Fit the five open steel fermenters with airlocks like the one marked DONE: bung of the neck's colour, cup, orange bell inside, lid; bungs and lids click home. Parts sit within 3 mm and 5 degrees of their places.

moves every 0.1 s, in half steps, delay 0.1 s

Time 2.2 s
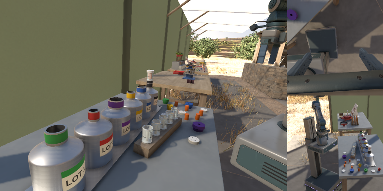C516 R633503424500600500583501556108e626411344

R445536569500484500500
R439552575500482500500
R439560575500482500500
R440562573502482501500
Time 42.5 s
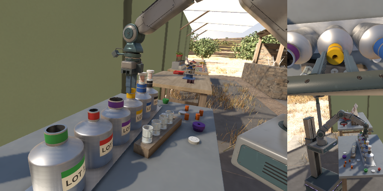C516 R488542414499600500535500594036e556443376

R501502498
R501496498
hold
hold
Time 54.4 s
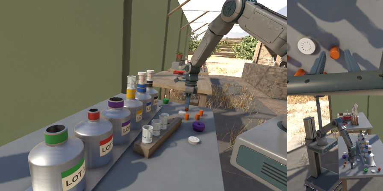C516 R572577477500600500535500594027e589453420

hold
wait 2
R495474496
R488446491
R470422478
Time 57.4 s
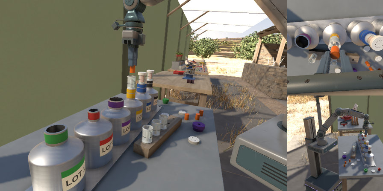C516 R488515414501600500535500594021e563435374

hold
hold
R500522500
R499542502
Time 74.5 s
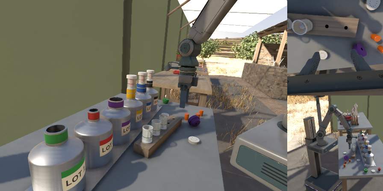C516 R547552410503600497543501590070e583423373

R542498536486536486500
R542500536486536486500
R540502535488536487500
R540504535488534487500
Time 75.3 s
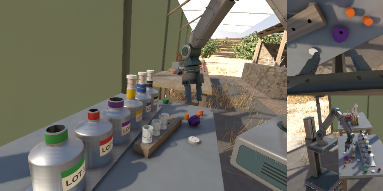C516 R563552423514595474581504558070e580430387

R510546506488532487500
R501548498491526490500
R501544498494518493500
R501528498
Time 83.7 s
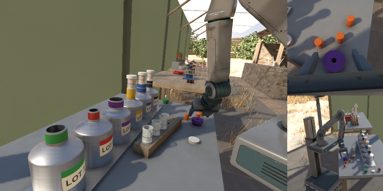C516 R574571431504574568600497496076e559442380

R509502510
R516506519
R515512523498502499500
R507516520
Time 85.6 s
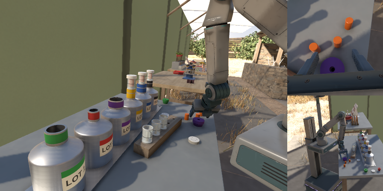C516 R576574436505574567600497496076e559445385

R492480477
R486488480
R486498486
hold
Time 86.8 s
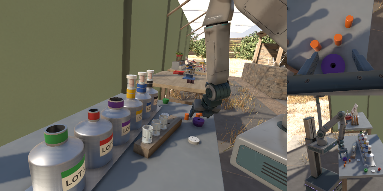C516 R575574434505574567600497496076e559444383

hold
hold
R500500500500500500467
hold
hold
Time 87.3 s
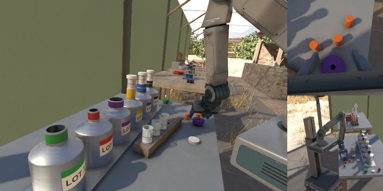C516 R576575435505574567600497496067e558445385

hold
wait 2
R500500500500500500533
hold
hold
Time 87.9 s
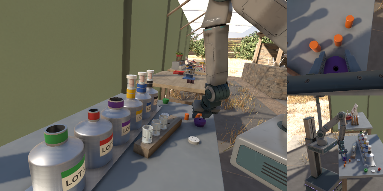C516 R576575435505574567600497496054e558445385

hold
R500492494
R498482484
R493480478
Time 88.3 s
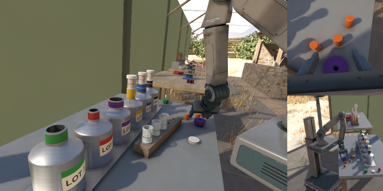C516 R575575435505574567600497496076e558445385

R487488478
R487498484
hold
hold
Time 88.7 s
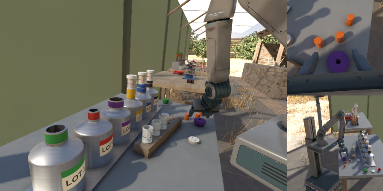C516 R573572431505574567600497496076e558442379

R500500500
hold
R500500500
R506506502
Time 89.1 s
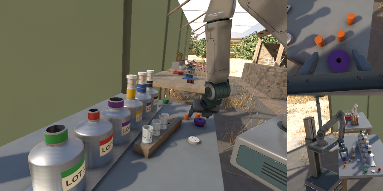C516 R573572430505574567600497496076e558442379

R507508503
hold
hold
R501500498
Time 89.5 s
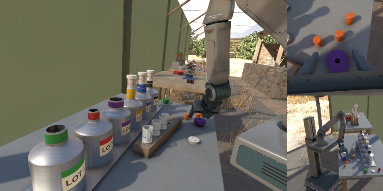C516 R574573431505574567600497496076e558444381

hold
hold
R501498498487500499500
R501498498476500501500
R501496498471500504500
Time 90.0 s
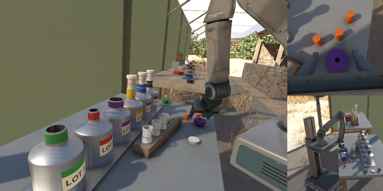C516 R574573430505577563600497496076e559443381

R501496496470500501500
R500494496470494501500
R501494496470488501500
R503494497470484501500
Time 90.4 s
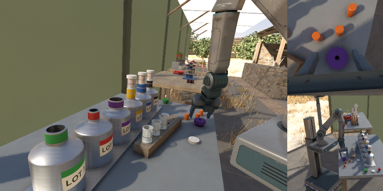C516 R574572429503589546600498499076e569435383

R501494496470482499500
R500492494470480499500
R502492494468480498500
R502492494469478497500
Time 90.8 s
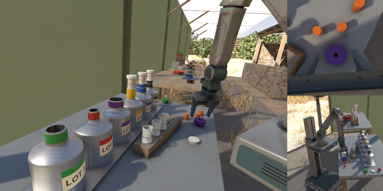C516 R574571428498596526599499512076e580431388

R502492494470478495500
R502492494470476495500
R503490497472476494500
R504490500482476495500
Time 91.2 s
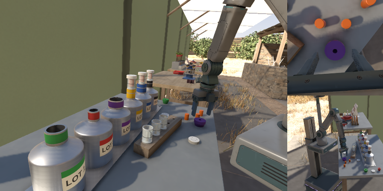C516 R575569427499600505596500528076e586429392

R502490501493478497500
R503494499498484499500
hold
hold
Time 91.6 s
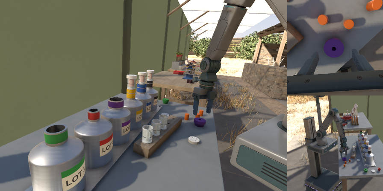C516 R575568427501600499591500541076e588429393

hold
R496524499
R494548498
R496558499
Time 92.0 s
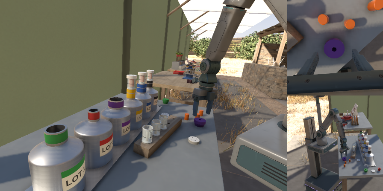C516 R575571427501600500591500541076e588430394

R498546499
R500526500
R500510500
hold
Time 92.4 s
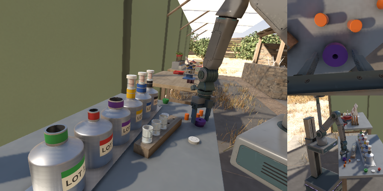C516 R574579427501600500591500541076e585436401

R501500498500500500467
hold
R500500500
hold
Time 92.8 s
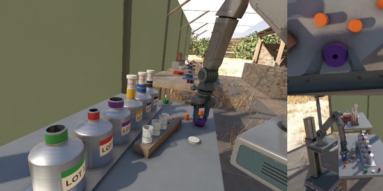C516 R575579427501600500591500541054e584437401

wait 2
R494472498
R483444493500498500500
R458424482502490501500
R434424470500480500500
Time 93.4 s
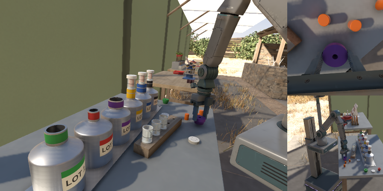C516 R573574426500600500591500541054e585433397

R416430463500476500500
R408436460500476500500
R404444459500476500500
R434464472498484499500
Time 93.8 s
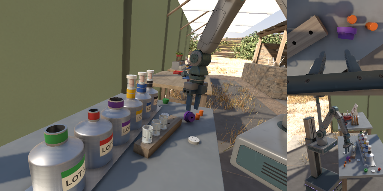C516 R558559420500600500584500554043e584426382

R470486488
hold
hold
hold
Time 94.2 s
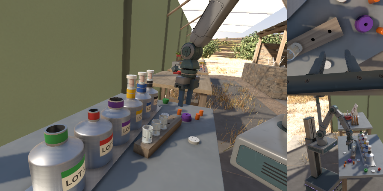C516 R549555416501600500580500560043e582425378

R500500500
R502498505502498501535
R510490519505494504500
R520484536507490509500
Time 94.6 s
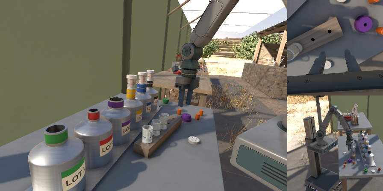C516 R549555416501600500580500560043e583424378

R527486551512482518500
R531492559515476523500
R530498561518472524500
R530500561518474524500
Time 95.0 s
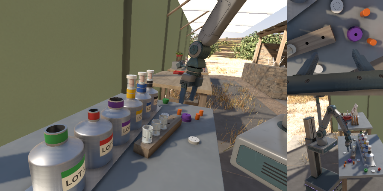C516 R554552425490599507572503569078e591422381

R526508555517476524500
R524512550515478521500
R520524542515476521500
R517536534515476521500
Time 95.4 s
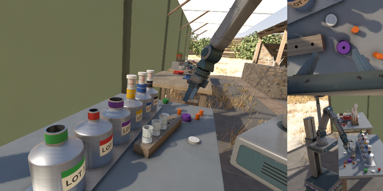C516 R559554436472595515559504581078e606423393

R511550526517476522500
R503558514518474524500
R496558505517476524500
R497552503512484518500
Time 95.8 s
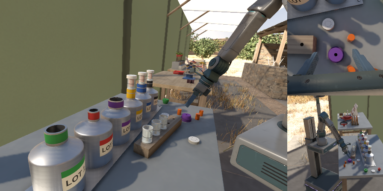C516 R561563441456588519543502590078e628436412

R496540499507490509500
R497522497
hold
hold
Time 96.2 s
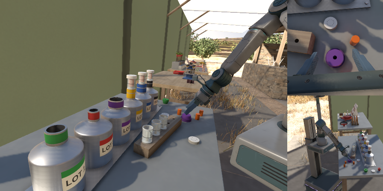C516 R560571442447582520535500594078e638448422

hold
R500514500
R499528497
R497538497e506542528
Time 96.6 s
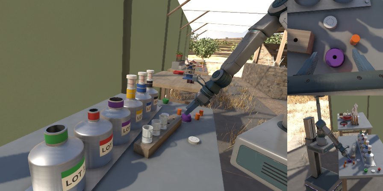C516 R560572442447582520535500594078e638449422

R496540499e506544528
R500536500e503538525
R500530500e497528518
R501518498e498516510
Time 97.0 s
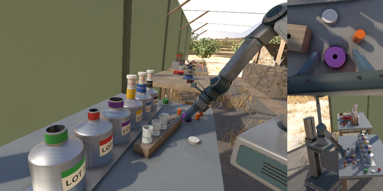C516 R560580441447582520535500594078e639457428

R501508498e499508504
hold
R500500500500500500465
hold
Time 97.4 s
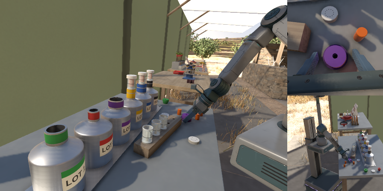C516 R560582441447582520535500594078e639459429

hold
hold
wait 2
R501480503496504500500
R503464503492508499500
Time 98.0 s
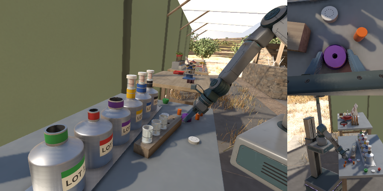C516 R560582441447582520535500594054e639459429

R502458505482514495500
R504466506475520492500
R505470510471524491500
R506472511469524490500
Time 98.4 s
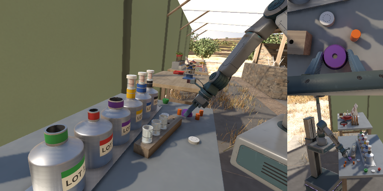C516 R560575442451586516544509590054e635450424

R508476514469524490500
R508480518469524490500
R508482523469524490500
R510484525469526490500
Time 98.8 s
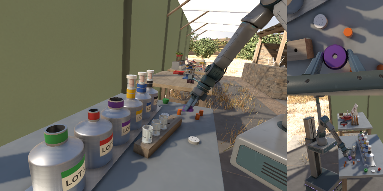C516 R562570445458591505559523577054e624441417

R510488525469526490500
R510494523469524490500
R510496525469524490500
R511498528469524490500
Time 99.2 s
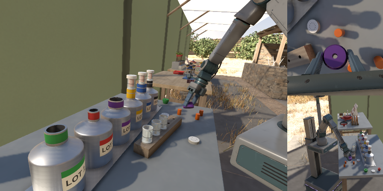C516 R564567450464593492573534559054e614440416

R511498528471526491500
R510500525471526491500
R510500525469524490500
R509500527469524490500
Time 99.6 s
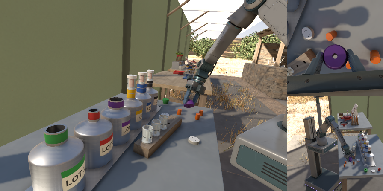C516 R566567455467592478584539537054e609444419

R509498527469524490500
R508498524471526491500
R507498526471526491500
R509498527469524490500
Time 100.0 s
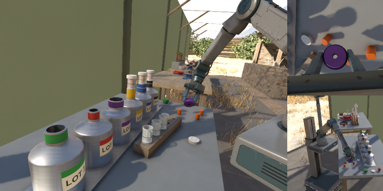C516 R567567461468588464591538514054e606452424

R508500529469524490500
R507500526469526490500
R507502526471526491500
R507502526471526493500
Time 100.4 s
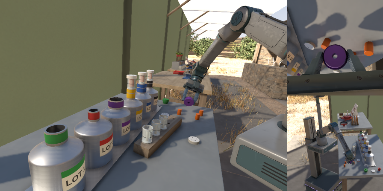C516 R569567466467581452594532489054e605461430

R507506526469524492500
R508508524469524490500
R503516520469524490500
R501520513471526491500
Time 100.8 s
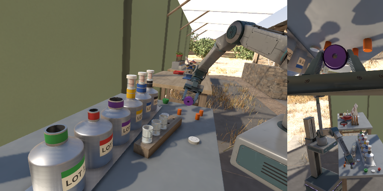C516 R570568472462572442592521467054e606474436

R500526506471526493500
R500528500471526491500
R499532497475520492500
R496530499482514495500
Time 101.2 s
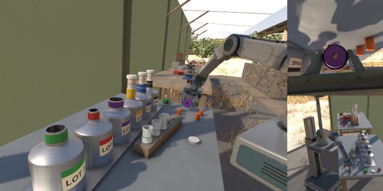C516 R570573474456562435585507448054e608487440

R498520499492508499500
hold
R500500500500500500500
hold
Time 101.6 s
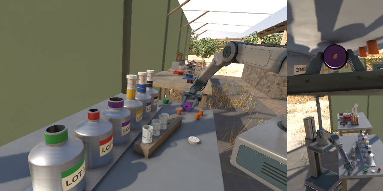C516 R570577473452557433582501442054e608493441

hold
hold
hold
R500502500
R500504500
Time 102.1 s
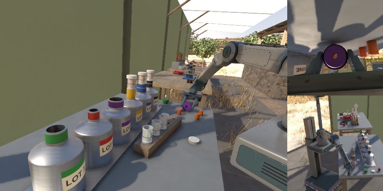C516 R570577473453557433582501443054e608493441

R500506500
R500508500
R500506500
R500506500
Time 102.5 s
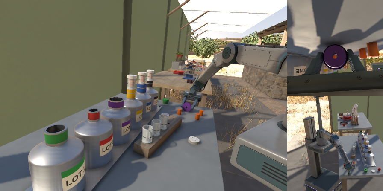C516 R570578473453557433582501443054e608494441

R500500500
hold
hold
hold
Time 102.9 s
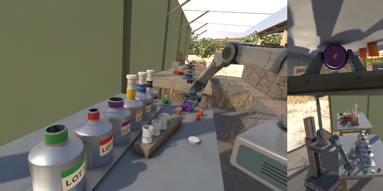C516 R570578473453557433582501443054e608494441

hold
hold
R500500500500500500517
hold
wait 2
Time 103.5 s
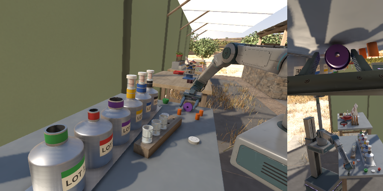C516 R570578473453557433582501443071e608494441

hold
hold
hold
hold
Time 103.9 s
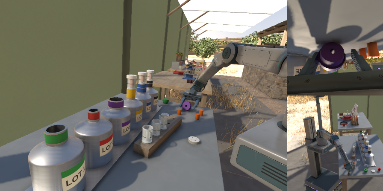C516 R570578473453557433582501443071e608494441

hold
R500476500500500500506
R500456500501500498500
R500454500510502491500
R501472503520504482500
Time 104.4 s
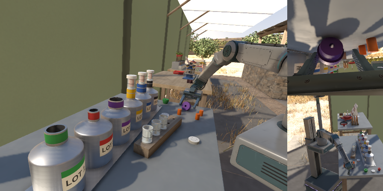C516 R570574474453558433582501442077e608490441

R500484504526504476500
R504490506530504473500
R504494506530504473500
R504492506530504473500
